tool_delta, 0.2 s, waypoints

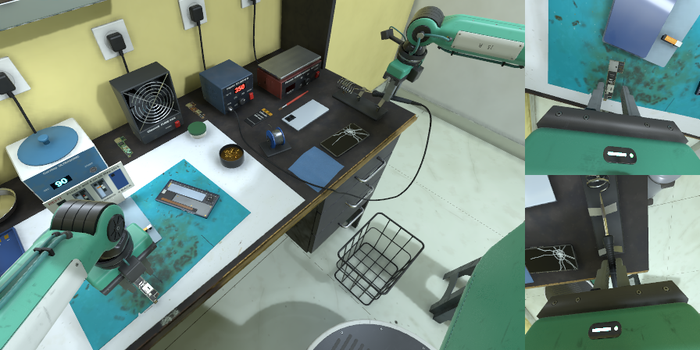R 371 539 745, -7 99 8, 74 0 68, 13. L -254 581 216, 0 100 0, 60 0 80, 32. Base. Camera 621, -1 77 63, 100 2 0

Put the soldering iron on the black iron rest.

R525500511500506500487 L500500500 B500500500
